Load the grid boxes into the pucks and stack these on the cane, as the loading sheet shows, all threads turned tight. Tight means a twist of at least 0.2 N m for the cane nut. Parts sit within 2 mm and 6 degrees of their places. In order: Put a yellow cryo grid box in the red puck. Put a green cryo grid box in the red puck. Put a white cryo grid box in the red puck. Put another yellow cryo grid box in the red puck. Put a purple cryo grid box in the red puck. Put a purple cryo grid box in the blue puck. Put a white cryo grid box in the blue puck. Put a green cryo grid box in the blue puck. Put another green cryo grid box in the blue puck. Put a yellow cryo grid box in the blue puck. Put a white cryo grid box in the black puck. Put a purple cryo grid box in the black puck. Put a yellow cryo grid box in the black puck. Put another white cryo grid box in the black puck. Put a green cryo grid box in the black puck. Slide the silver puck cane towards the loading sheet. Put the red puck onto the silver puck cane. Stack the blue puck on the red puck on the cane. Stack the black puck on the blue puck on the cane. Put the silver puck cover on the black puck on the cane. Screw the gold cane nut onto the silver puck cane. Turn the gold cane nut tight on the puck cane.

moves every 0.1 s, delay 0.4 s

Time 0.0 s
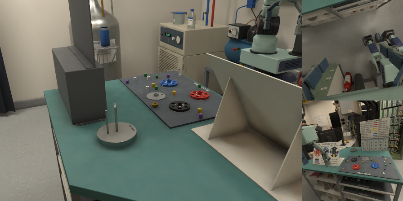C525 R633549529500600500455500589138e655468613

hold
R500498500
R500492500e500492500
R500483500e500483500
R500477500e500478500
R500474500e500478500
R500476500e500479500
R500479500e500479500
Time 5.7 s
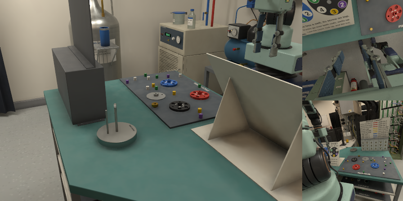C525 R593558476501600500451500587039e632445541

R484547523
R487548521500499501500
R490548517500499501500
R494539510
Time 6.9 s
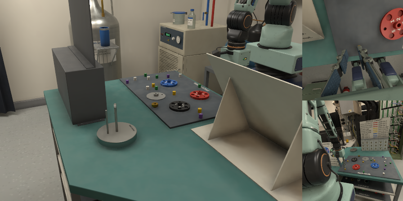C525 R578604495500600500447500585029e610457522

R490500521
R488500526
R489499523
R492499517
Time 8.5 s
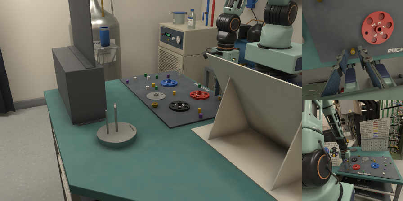C525 R571608508500600500447500585029e603458527

hold
hold
R500491500
R497481500
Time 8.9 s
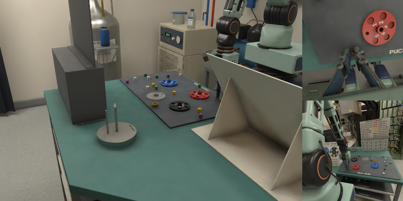C525 R572610508500600500447500585012e601459526

R484476503500498500500
R469478506500497500500
R457487509500497500500
R456498509500498500500
R465505507500498500500
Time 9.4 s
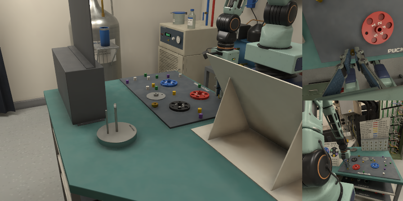C525 R571606508500600500447500585012e604457528

R477508504500497501500
R490506502
hold
hold
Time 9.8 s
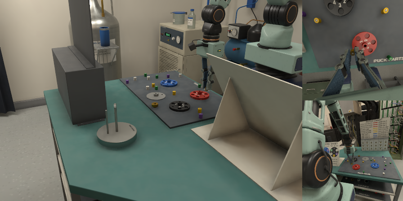C525 R555601511501600500444501583012e600458532

R500500500
R500501500
R500506500
R499512500
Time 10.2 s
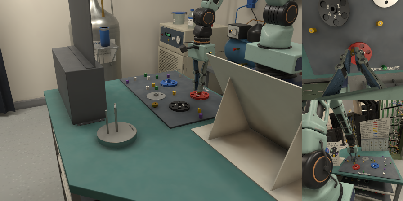C525 R549603512500600500442500581012e595460532

R499513500
R500511500
R501508500
R500505500500500500510
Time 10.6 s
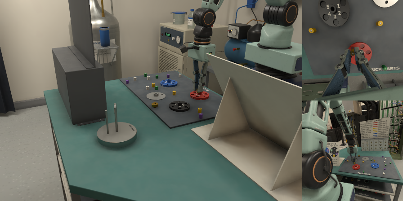C525 R549605512500600500442500581012e594462531

R500503500500500500508
hold
hold
R500500500
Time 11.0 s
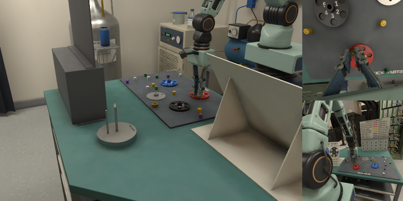C525 R549609512500600500442500581013e591464530

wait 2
R500491500
R501482503500502500508
R504479517500508500500e517486508
R508482533500514500500e517485514
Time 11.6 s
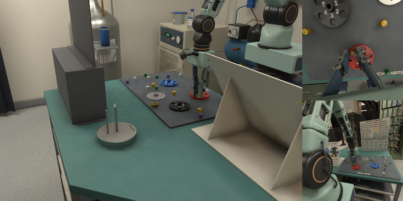C525 R549610512500600500442500581021e591464530

R510489543500516500500
R511496548500516499500
R511501549500516499500
R511504546501516500500
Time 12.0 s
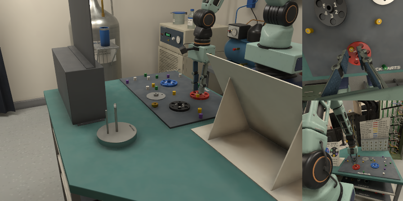C525 R550604515500600500446500584029e596460532

R509507535501517500500
R505509520501515500500
R502507509501509499500
hold
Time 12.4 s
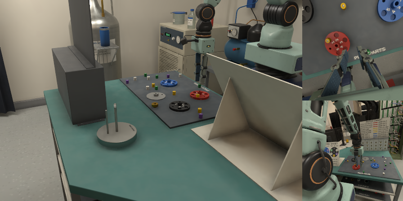C525 R554601538500600499471501596029e599455543

R500500501500501500500
R500500500
hold
R499501500
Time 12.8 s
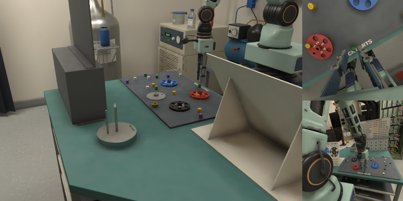C525 R556604545500600500488500599029e597456544

R499507501
R498513501
R498514500
R499512500500500500479
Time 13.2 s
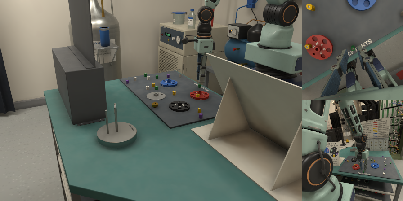C525 R556604546500600500489500599029e597456544

R501507500
R500503500
R500501500
hold
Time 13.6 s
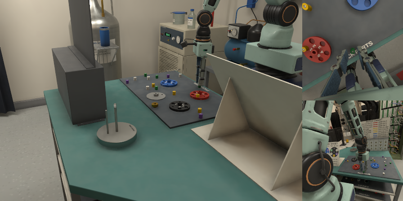C525 R556608546500600500489500599029e593458544

hold
R500493500500500500495
R499484498500502500500
R495477488500507500500
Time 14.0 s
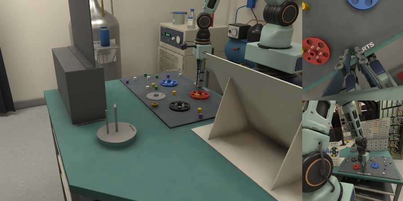C525 R556610546500600500489500599013e591459544

R490477476500512500500
R485484465500514500500
R483494459500514500500
R482500458500515500500
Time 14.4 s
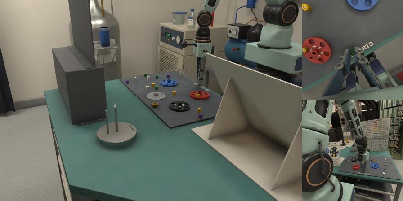C525 R555607546500600500490500599013e594458544

R483503460500515500500
R487506470500515501500
R492508481499514501500
R497505492499508501500
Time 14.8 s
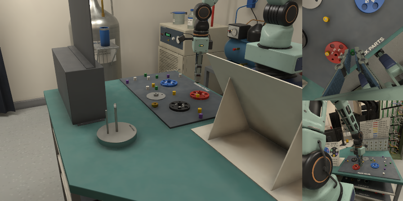C525 R550600532500600500509500600013e599457536

hold
hold
R500500500
R500501500
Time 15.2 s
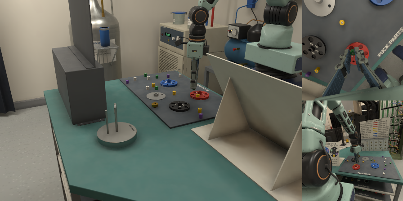C525 R545603519500600501531499595013e597462526

R499506501
R499512502
R500513501
R500511500
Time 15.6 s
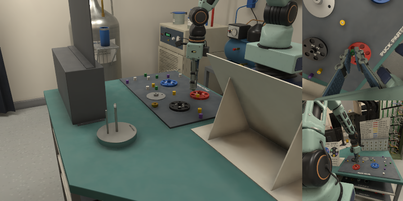C525 R544603518500600500533500594013e597462526

R500508500
R500506500500500500510
R500503500500500500508
hold
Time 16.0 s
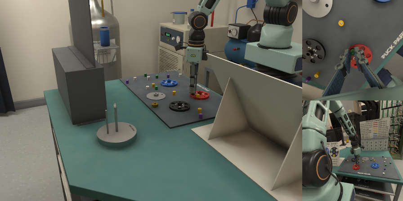C525 R544607519500600500533500594013e594464525

hold
hold
hold
R500492500
